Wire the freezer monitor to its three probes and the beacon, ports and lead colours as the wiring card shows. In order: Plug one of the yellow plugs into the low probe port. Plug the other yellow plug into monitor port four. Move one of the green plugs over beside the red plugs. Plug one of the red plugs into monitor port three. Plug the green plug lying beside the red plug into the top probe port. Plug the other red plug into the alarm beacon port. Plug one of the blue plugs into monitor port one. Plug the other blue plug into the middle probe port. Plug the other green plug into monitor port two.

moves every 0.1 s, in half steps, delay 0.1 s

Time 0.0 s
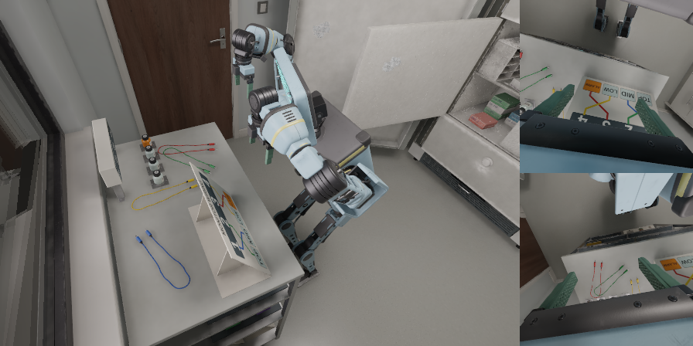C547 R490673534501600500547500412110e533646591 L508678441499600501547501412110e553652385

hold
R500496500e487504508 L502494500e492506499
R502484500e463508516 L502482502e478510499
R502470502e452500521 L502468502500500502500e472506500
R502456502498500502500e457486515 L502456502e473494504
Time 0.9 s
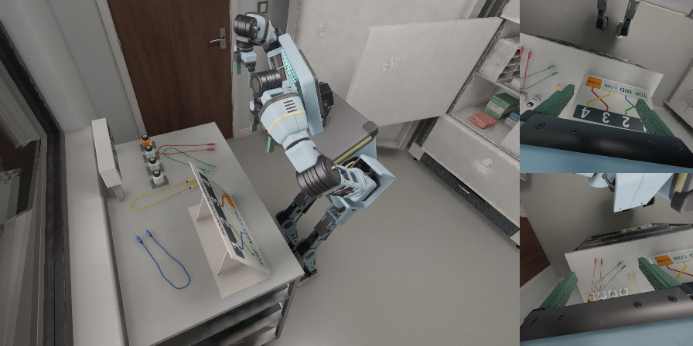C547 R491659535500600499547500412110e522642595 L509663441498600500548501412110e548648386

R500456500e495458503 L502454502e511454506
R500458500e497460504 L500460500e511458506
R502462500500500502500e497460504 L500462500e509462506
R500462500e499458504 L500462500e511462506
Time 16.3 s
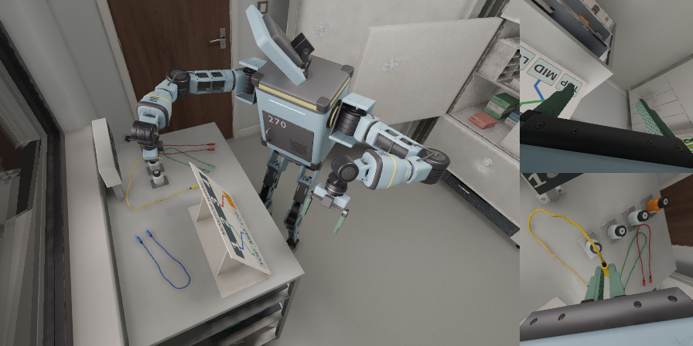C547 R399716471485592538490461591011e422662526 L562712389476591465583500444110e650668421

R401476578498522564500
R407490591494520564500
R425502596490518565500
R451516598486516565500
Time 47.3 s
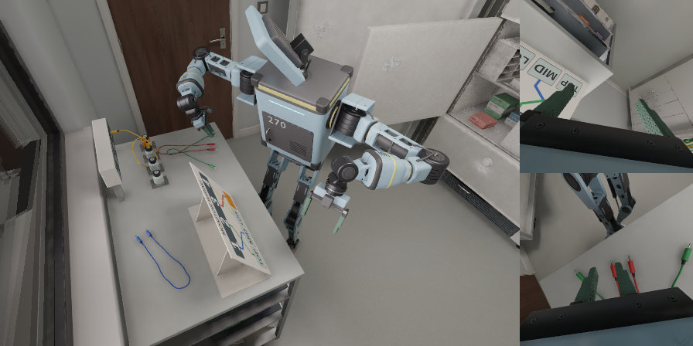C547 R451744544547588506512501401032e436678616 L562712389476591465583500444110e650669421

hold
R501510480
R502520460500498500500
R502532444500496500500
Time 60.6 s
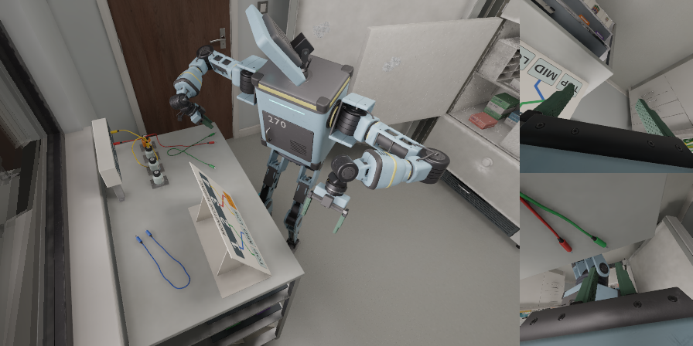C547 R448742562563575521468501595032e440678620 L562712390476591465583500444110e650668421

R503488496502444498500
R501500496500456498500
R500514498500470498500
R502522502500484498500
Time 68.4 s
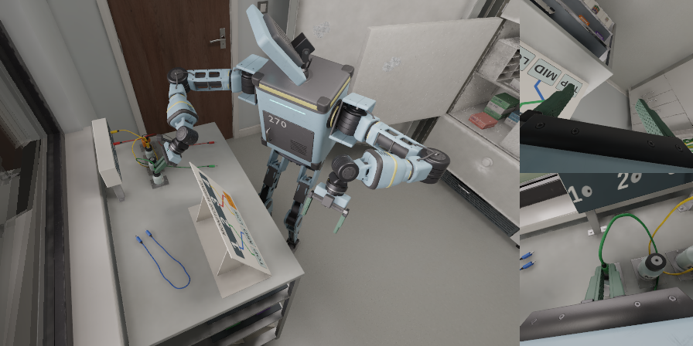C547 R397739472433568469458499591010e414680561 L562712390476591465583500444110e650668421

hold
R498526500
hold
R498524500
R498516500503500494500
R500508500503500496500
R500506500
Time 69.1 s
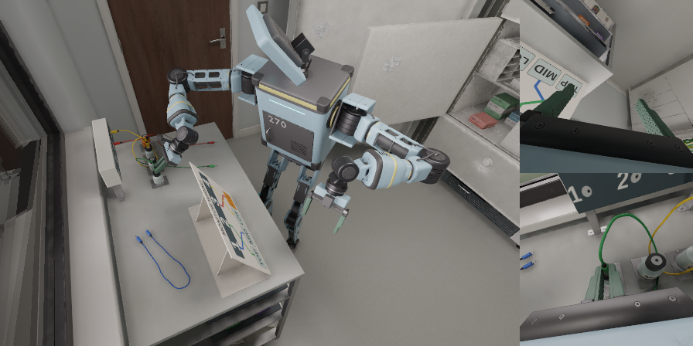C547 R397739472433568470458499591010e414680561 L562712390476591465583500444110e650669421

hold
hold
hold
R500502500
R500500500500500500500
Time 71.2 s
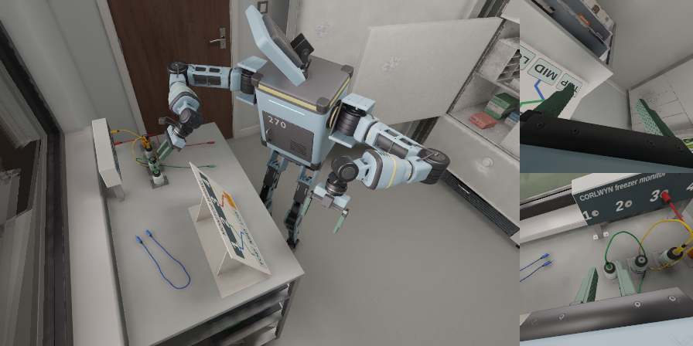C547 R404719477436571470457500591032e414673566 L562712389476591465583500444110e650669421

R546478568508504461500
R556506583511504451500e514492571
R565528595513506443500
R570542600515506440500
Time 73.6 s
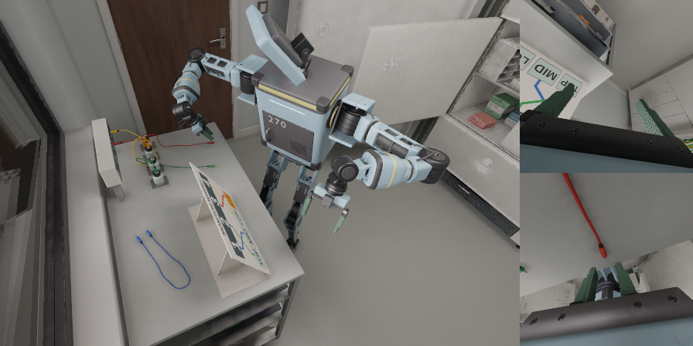C547 R450750545556582513478500598032e431677610 L562712390476591465583500444110e650668421

R498542500500498500500
R500528500
R500514500
hold
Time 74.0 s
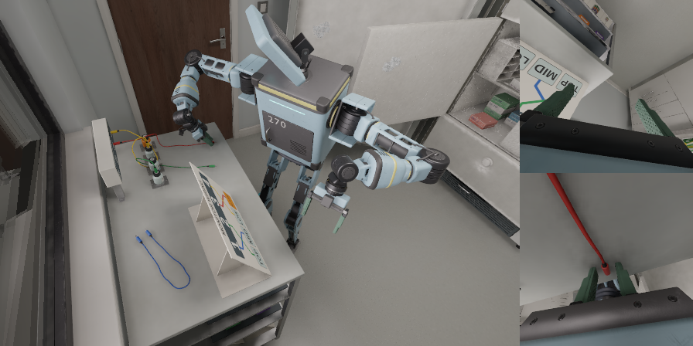C547 R449758544556581513477500597032e428678606 L562712390476591465583500444110e650668421

hold
hold
R500504500500500502468
hold
hold
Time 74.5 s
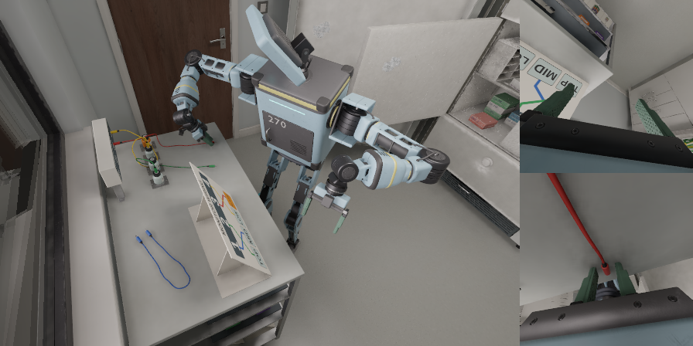C547 R449758544556582513477500597025e428678606 L562712390476591465583500444110e650668421

hold
hold
R500496502
R500486502
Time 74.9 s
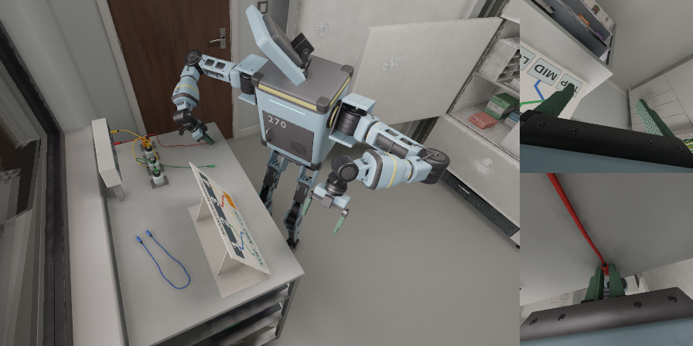C547 R449758544556582513477500597011e428678606 L562712390476591465583500444110e650668421

R502464500
R500446498
R492428499497500506500
R482414497492498513500
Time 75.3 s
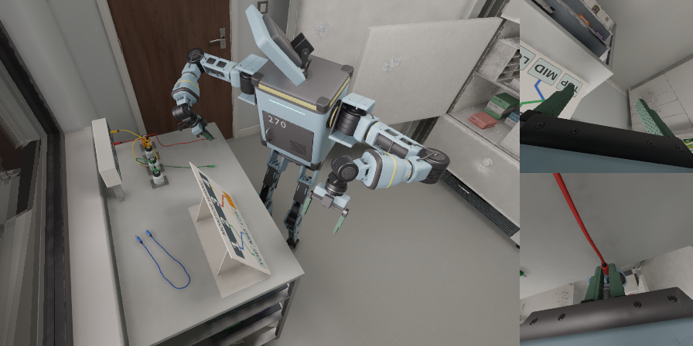C547 R449749544555583513477500597011e430677608 L562712390476591465583500444110e650668421

R468404495486498526500e532502539
R453400493482496538500e531508535
R441398491479496547500e526508526
R429400489478496551500e519504519
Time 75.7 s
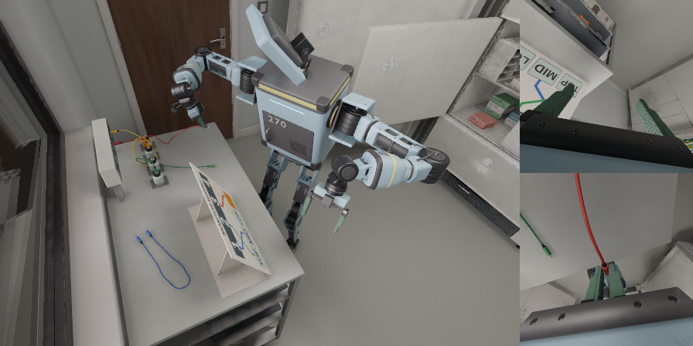C547 R440728543534594503474506596011e436677617 L562712390476591465583500444110e651668421

R415414489477494555500e513506510
R401432487479494558500e507508505
R383450484479496558500e509506509
R371470484481496558500e509506507
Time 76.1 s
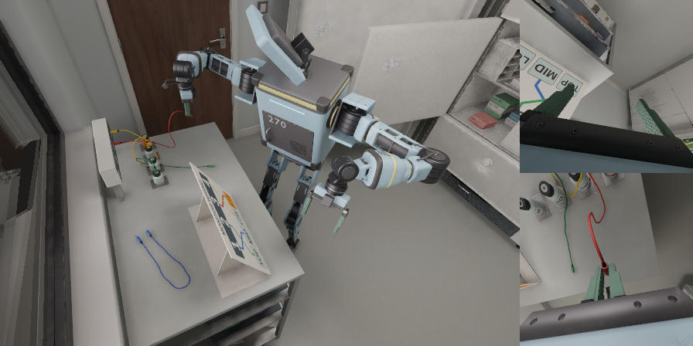C547 R421710540493599487467510594011e439678620 L562712390476591465583500444110e651668421

R365480486483496560500
R363482485483496560500
R365492486483496560500
R371506486485496560500e511508508
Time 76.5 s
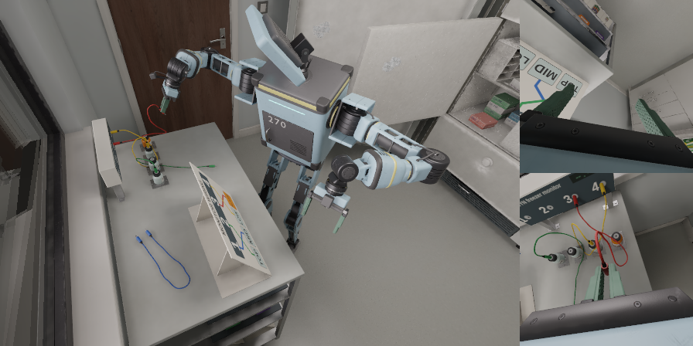C547 R392706536454585473461507592011e441679622 L562712390476591465583500444110e650668421

R391526487488498553500e507508507
R415544489490498541500e502504502
R448562494494498527500e500502500
R476580496498498514500e497506495
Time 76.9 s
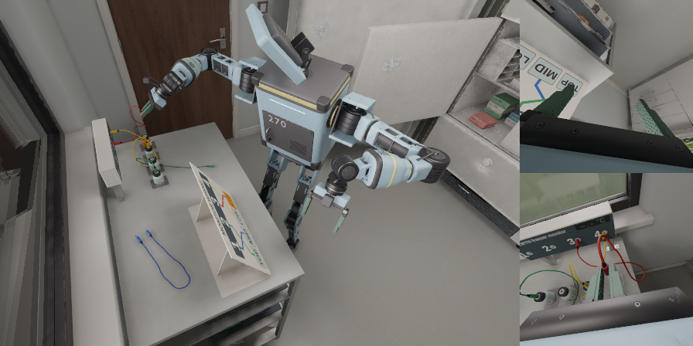C547 R370712534429561466458501591011e443680623 L562712390476591465583500444110e651668422

R490580499e495506495
R498572500e493506493
R502554500e493502493
R502538500
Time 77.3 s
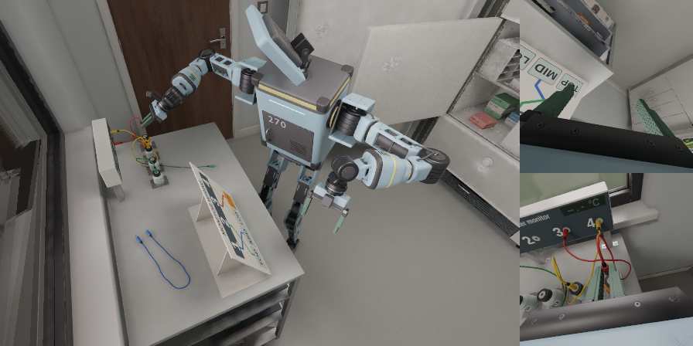C547 R368729534426558465457500590011e442681622 L562712390476591465583500444110e651668421

R500516500
hold
hold
hold
R499510496502500500500
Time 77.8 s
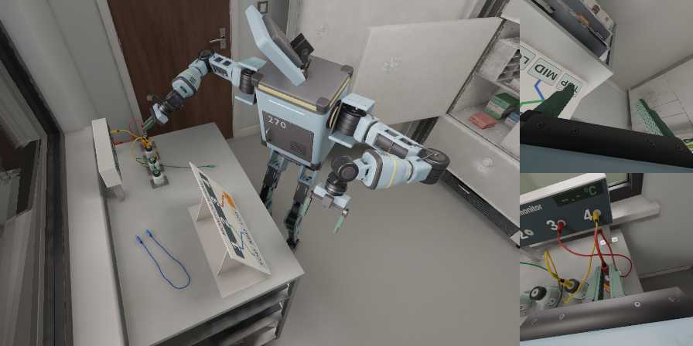C547 R368732534426558465457500590011e441681621 L562712390476591465583500444110e650669421

R497522493
R499520496
R500514500
R500514500
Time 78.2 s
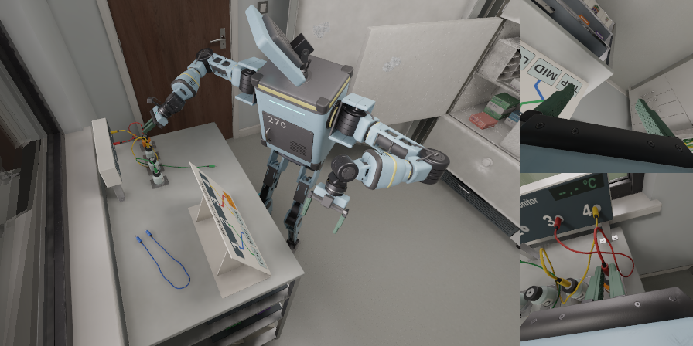C547 R367735533426558466457499590011e439681619 L562712389476591465583500444110e650669421

R500514500
R502510500
hold
hold
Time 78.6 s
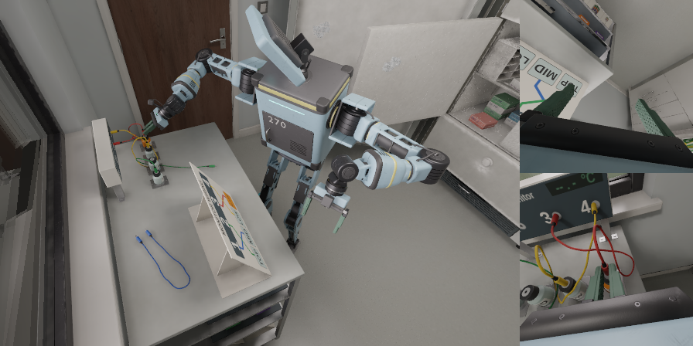C547 R367737533426558465457499590011e439681619 L562712390476591465583500444110e650669421

R500518500503500496500
R500530500
R500532500501500496500
R500536500501500494500
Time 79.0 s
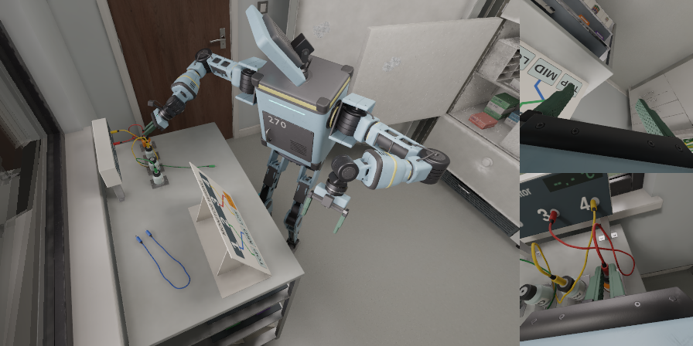C547 R367738533426558466457499590011e438681618 L562712390476591465583500444110e650669421

R500532500
hold
hold
hold
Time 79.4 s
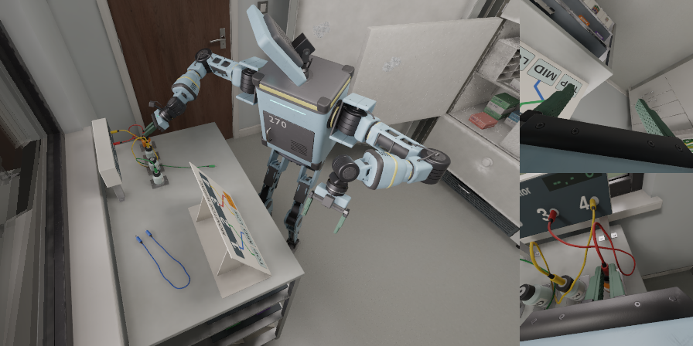C547 R367739533425556466458499591011e438681618 L563712390476591465583500444110e650669421

R498532500503498490500
hold
hold
R498530500
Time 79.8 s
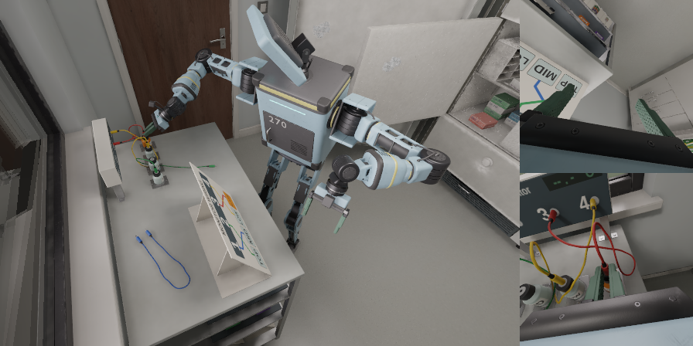C547 R367739533425556465457499590011e438681618 L563712390476591465583501444110e650669421

R498520500
R498508500503500492500
R500506500
R500506498500500498500
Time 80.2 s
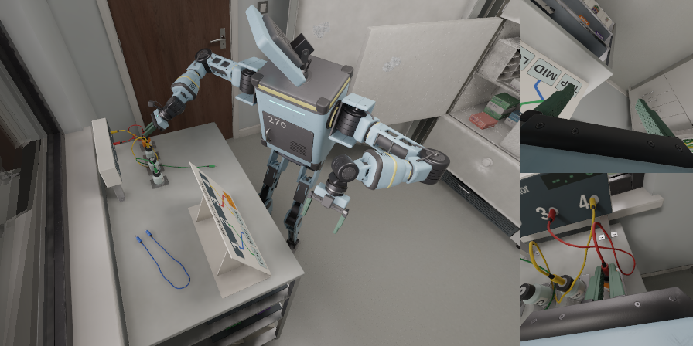C547 R367739533426558466457499590011e438681618 L562712390476591465583500444110e650669421

hold
hold
R500502500
R500498500
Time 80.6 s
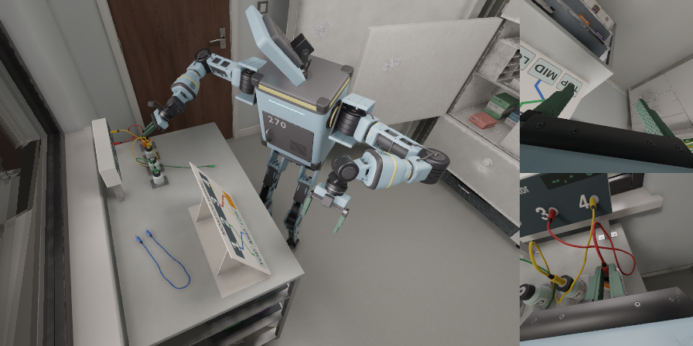C547 R367739533426558466457499590011e438681618 L562712390476591465583500444110e650669421

hold
hold
R500498500500500500521
hold
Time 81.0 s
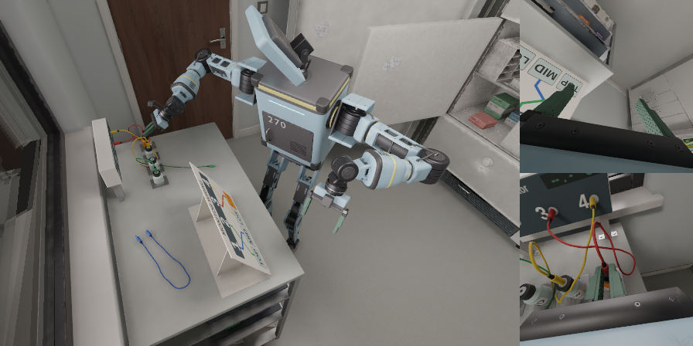C547 R367739533427559466457499590011e438681618 L562712390476591465583500444110e651669421

hold
hold
R500500500
R504496503
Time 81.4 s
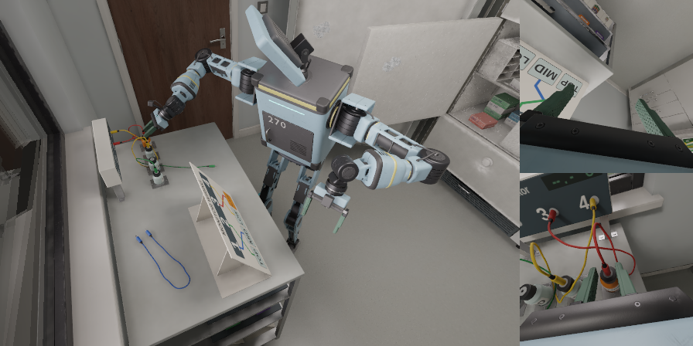C547 R367739533427559466457499590032e438681618 L562712390476591465583500444110e651669421

R511488506
R521474509
R528458512
R528438512e532508527
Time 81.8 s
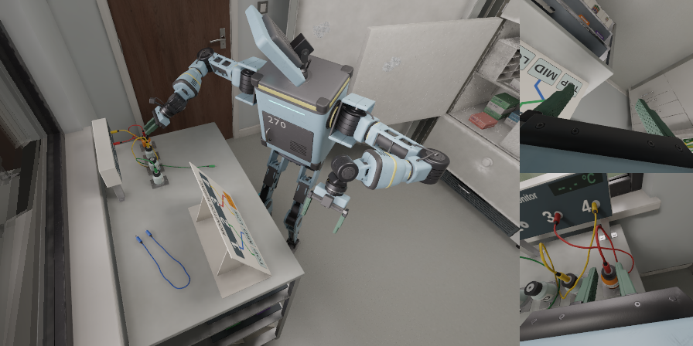C547 R370734534427559466457499590032e441681621 L562712390476591465583500444110e650669421

R523424511e531506525
R514420512506496499500
R507428517514494498500
R504446527527488496500
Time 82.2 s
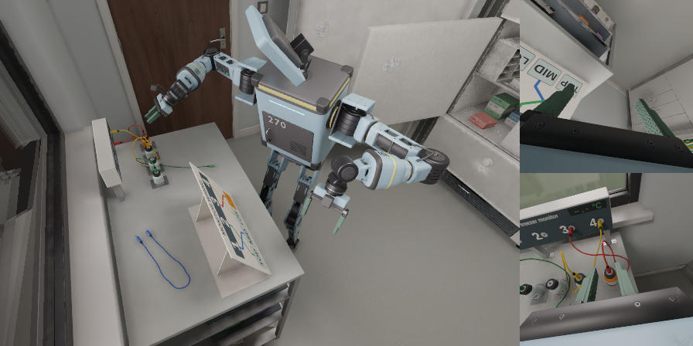C547 R375718537428560466455496589032e447681626 L562712390476591465583500444110e650669421

R504470539540480490500
R505486549548472487500e503484505
R506496554553468486500e500486500
R505500557551464481500e496484497
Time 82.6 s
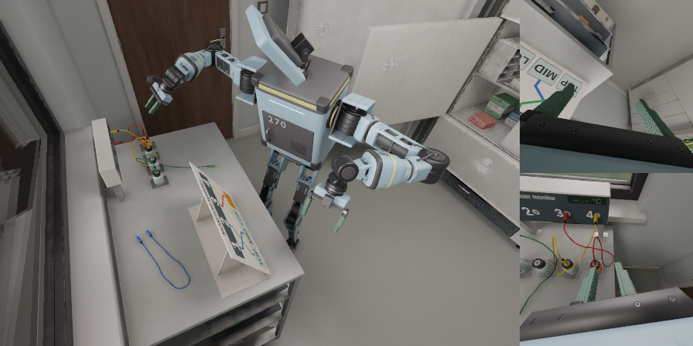C547 R376711547437574476440474576032e448677627 L562712389476591465583500444110e651668421

R507504558552462479500e495486495
R507498558548460479500e493486495
R509504558546458475500
R507496558542456474500
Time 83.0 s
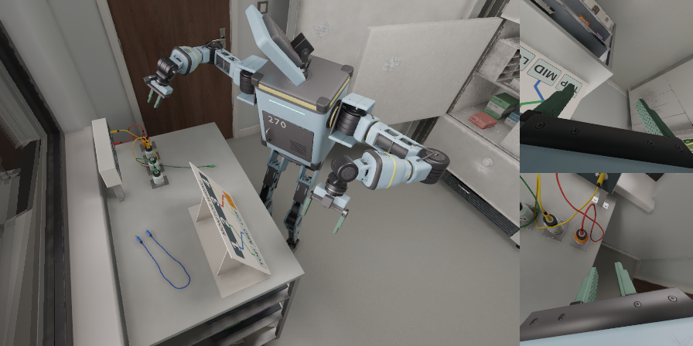C547 R378712559455589491417463542032e447674627 L562712390476591465583500444110e650668421

R509500558541454472500
R510498556539454469500
R510498556535454469500
R508498554529458468500e484498485
